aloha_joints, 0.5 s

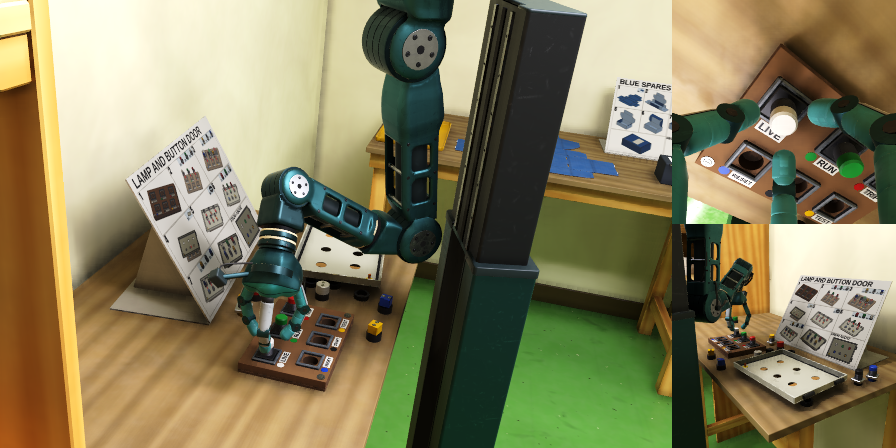R joints -20 -17 137 34 -96 129, 260 131 63, 2 0 -100, -14 -99 0, 40, tips 0 -28 152, 25 14 153, -25 14 152. Torso joints 744. Base. Camera 251 1057 696, -8 -91 -42, -99 5 9
[-0.353, -0.298, 2.397, 0.596, -1.682, 2.259, 0.27, 0.000, -0.028, 0.152, 0.025, 0.014, 0.153, -0.025, 0.014, 0.152, 0.744, 0.000, 0.000, 0.000]

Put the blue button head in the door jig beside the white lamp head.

[0.066, -0.299, 2.468, 0.646, -1.787, 2.234, 0.28, 0.000, -0.029, 0.152, 0.025, 0.015, 0.153, -0.025, 0.014, 0.152, 0.744, 0.000, 0.000, 0.000]
